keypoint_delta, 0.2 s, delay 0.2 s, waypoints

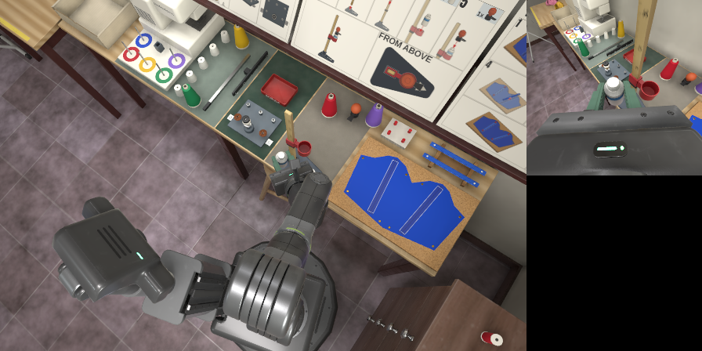R -58 984 365, -32 51 80, 94 4 35, 33. Base. Camera 1255, -11 95 30, 99 11 0

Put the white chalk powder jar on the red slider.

R504499497511500505490499497 B500500500
